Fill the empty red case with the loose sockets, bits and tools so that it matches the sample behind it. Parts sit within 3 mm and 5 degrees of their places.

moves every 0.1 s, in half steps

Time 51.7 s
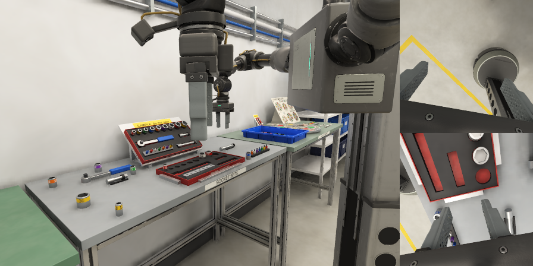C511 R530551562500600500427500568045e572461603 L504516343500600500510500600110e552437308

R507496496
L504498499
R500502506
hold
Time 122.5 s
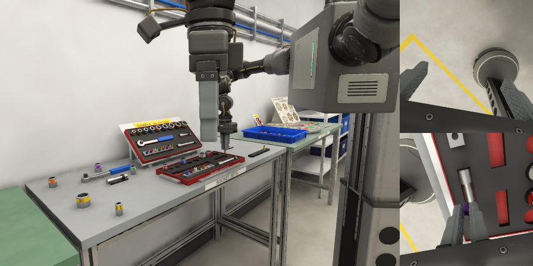C511 R529572529501600500426501568011e541478583 L505515341500600500509500600110e554437307

R423500421e423478416
R421502423
R430512432
R442526442
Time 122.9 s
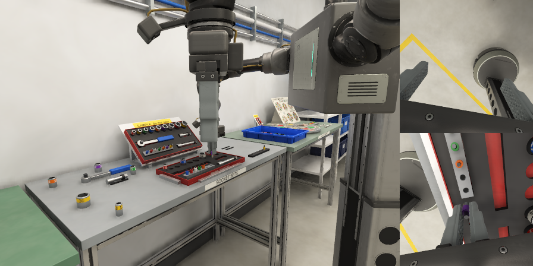C511 R513573513501600500426501568011e527477566 L505515341500600500509500600110e555437307

R466534466
R485534487
R499526499
R501514501
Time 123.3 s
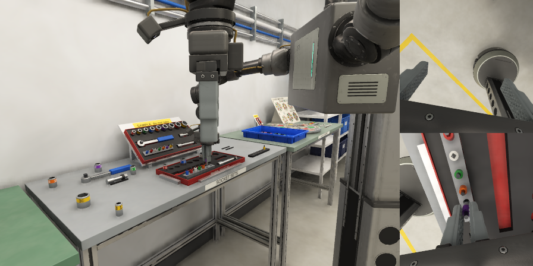C511 R508579509501600500426501568011e524482560 L505515341500600500509500600110e555437307

R500506500
hold
hold
hold
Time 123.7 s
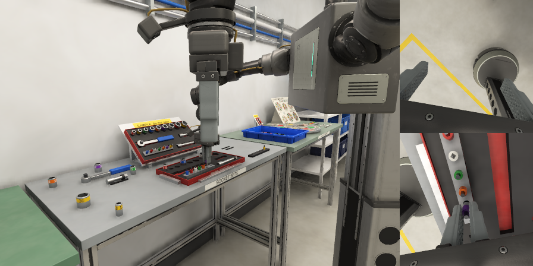C511 R508580509500600500426500568011e524482560 L505515341500600500509500600110e555437307

R501500501
hold
hold
R501502501
R501506501
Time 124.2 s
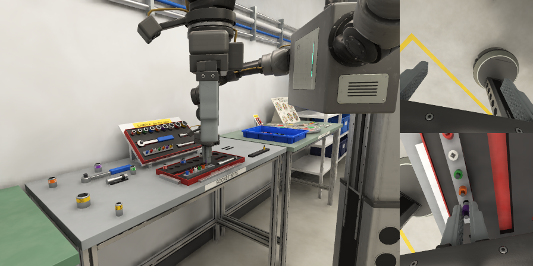C511 R508580509500600500426500568011e524482560 L506515341500600500509500600110e555437307

R501512501
R501518501
R500518500
R500516500501500501510
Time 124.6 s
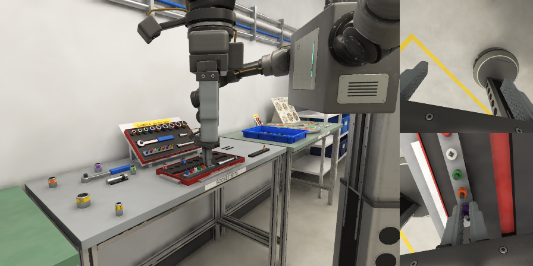C511 R508583509500600500426501568011e524485560 L506515341500600500509500600110e555437307

hold
hold
hold
R500498500
R500484500
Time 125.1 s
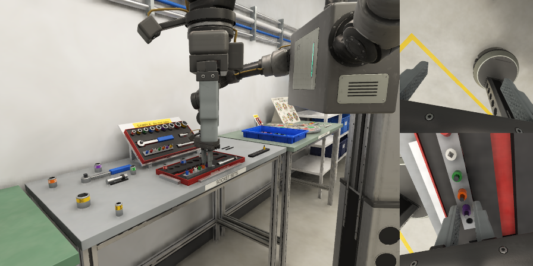C511 R508585509500600500426500568021e524486559 L506515341500600500509500600110e555437307

R503466503e498472504
R519448518e510458529
R537442537500502500505e523454549
R560460559
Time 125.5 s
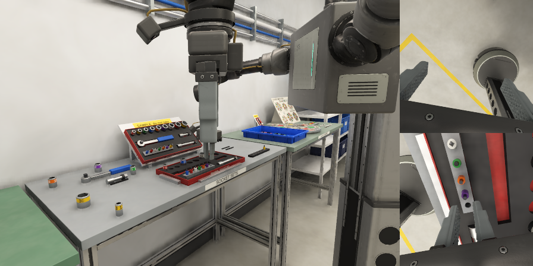C511 R512575512499600500427499568021e526478564 L505516341500600500509500600110e554437307

R573484574
R580498582
R580500582
R580502582
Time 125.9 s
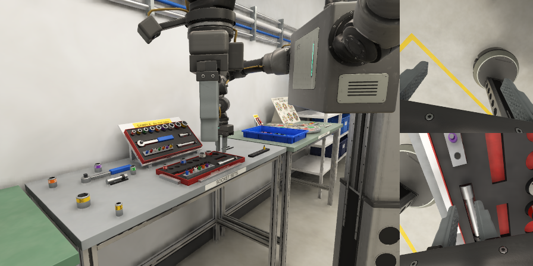C511 R527573528499600500427500568026e539477581 L506515341500600500509500600110e554437307

R580500579
R581500580e596494575
R580500582
R581500583
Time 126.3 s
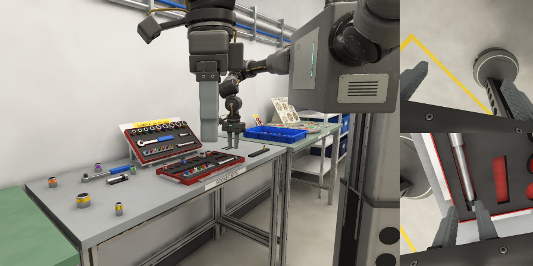C511 R544573545500600500427500568026e559477597 L506515341500600500509500600110e555437307

R580500582
R581500580
R580500579500498500500
R578500580
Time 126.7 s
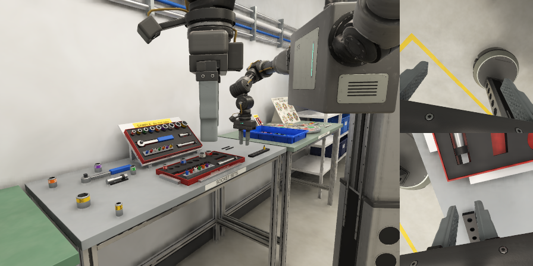C511 R561573562500600500427500568026e589476608 L505515341500600500509500600110e555437307

R578500580
R580500582
R583500582
R578500580e640498475
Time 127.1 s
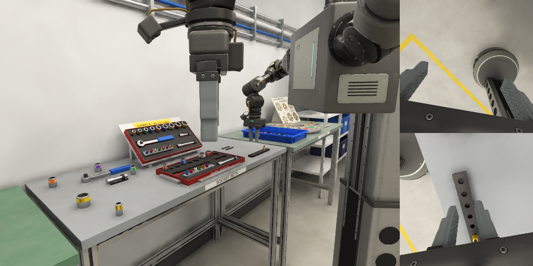C511 R577573578500600500426500568026e621474609 L506515341500600500509500600110e555437307

R577502579e627502468
R573510574e605500467
R566520567e582498471
R543528544
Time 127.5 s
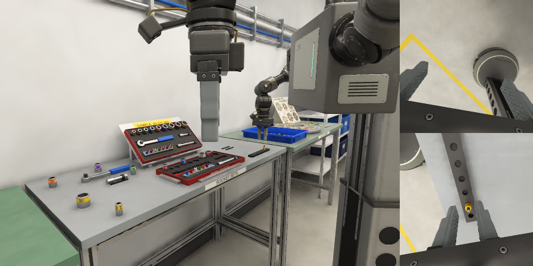C511 R592575594500600500426500568026e644474602 L506515341500600500509500600110e555437307

R520532522
R505522506501500499500
hold
hold
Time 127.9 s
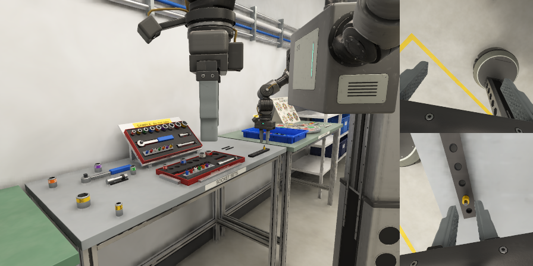C511 R595580597500600500426500568026e645475602 L505515341500600500509500600110e555437307

hold
R500500500
R500506500
R500512500
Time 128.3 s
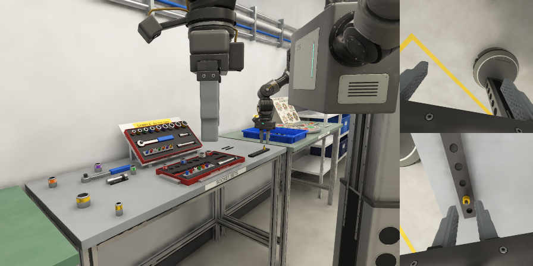C511 R595580596500600500426500568026e645475602 L506515341500600500509500600110e555437307

R500524500
R500536500
R500536500
R500528500
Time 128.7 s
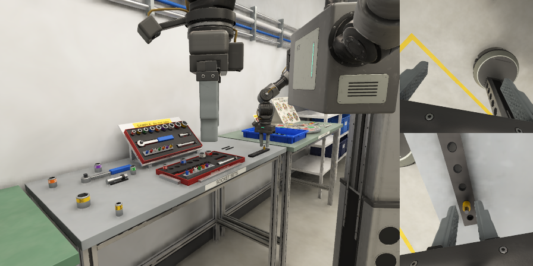C511 R595586596500600500426500568026e641476604 L506515341500600500509500600110e555437307

R500518500
hold
hold
hold
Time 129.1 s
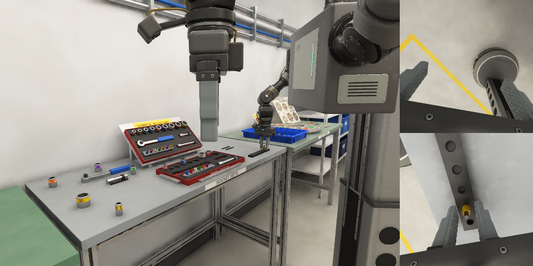C511 R595589596500600500426500568026e639477604 L506515341500600500509500600110e555437307

R500500500500500500474
R500500500
hold
hold
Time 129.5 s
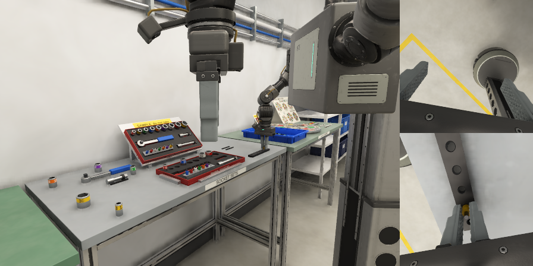C511 R595589596500600500426500568011e639477604 L506515341500600500509500600110e555437307

hold
hold
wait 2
R500484500
R499464499
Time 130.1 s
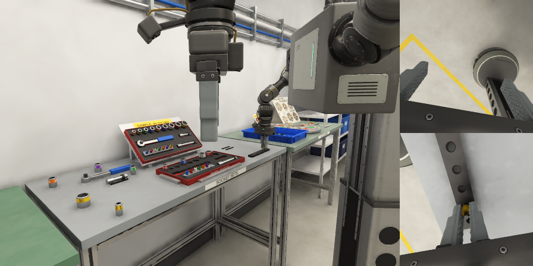C511 R595587596500600500426500568011e640476604 L505515341500600500509500600110e555437307

R493436493
R484418482
R459432459
R436460436
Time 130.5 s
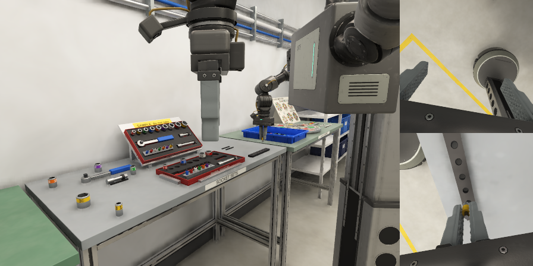C511 R590573590500600500427499568011e642473603 L506515341500600500509500600110e554437307

R421484423
R417496421
R419502420
R420500418
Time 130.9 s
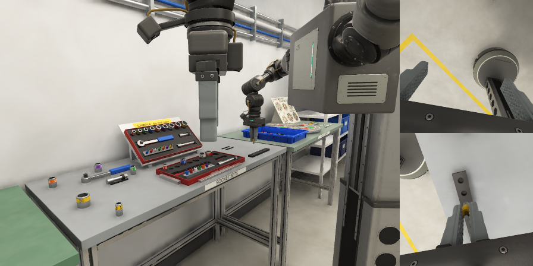C511 R573572574500600500426500568011e617474609 L505515341500600500509500600110e554437307

R422498417
R420498418e342506487
R420500418
R419500420
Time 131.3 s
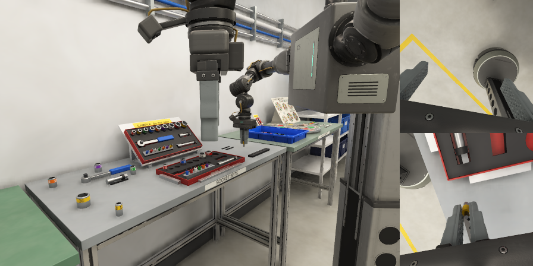C511 R556572558500600500426500568011e585476607 L506515341500600500509500600110e555437307

R420500418
R420498418
R420498418499500501500
R420500418e391498431
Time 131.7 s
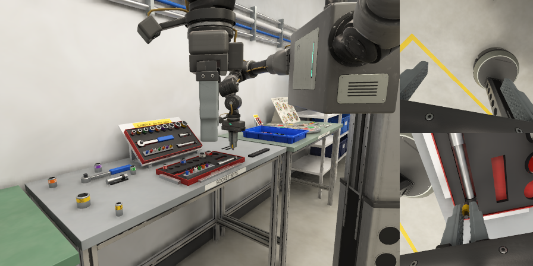C511 R540572541500600500426500568011e557478596 L506515341500600500509500600110e554437307

R420500418e399496425
R419500420e409494424
R419498420
R422500420
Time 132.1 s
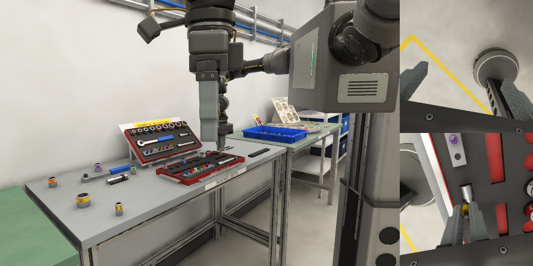C511 R523572524500600500426500568011e537477579 L505515341500600500509500600110e554437307

R431512427
R440526441
R462536464
R484536485
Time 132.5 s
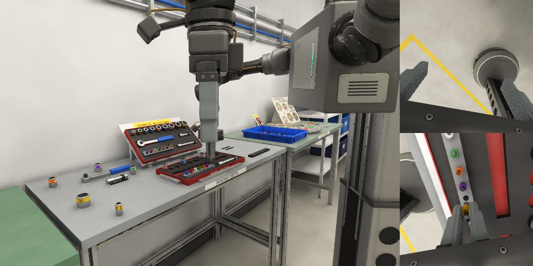C511 R512577513500600500426500568011e528481566 L505516341500600500509500600110e554437307

R497526497
R501514501
hold
R500502500
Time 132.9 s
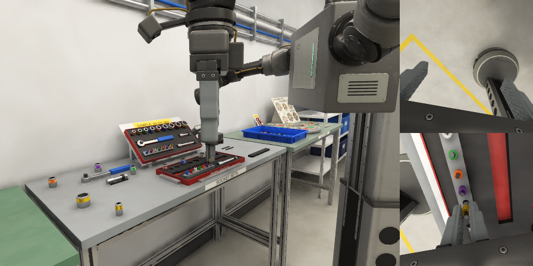C511 R512580513500600500426500568011e527483565 L506515341500600500509500600110e554437307

hold
hold
R501500501
hold
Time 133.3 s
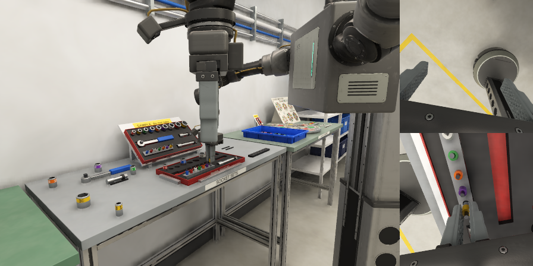C511 R512580513500600500426500568011e527484565 L505515341500600500509500600110e554437307

hold
R501502501
R503506500500502500500
R503512500
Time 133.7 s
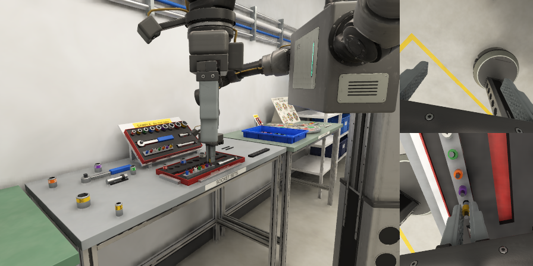C511 R513581513500600500427500568011e528484565 L506515341500600500509500600110e554437307

R501518501
R500518500
R500516500500500500510
hold
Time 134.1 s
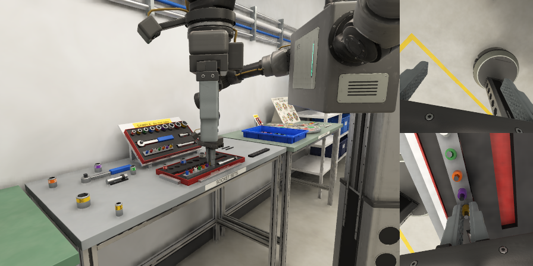C511 R513585514500600500427500568011e528487565 L506515341500600500509500600110e554437307

R500504500
hold
R500498500
R500484500
